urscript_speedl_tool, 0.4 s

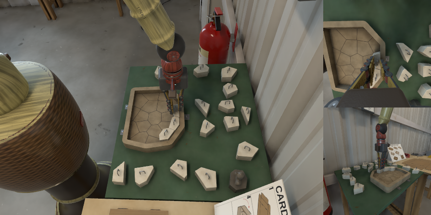R -15 714 540, 0 100 0, 100 0 0, 18. Base. Camera 780, -7 80 60, 100 9 0

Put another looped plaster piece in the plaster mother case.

speedl(in_tool([0.093, 0.011, -0.060, -0.01, 0.00, -0.46]), a=5)
rq_move(220)
set_base([0.000, 0.000, 0.000])
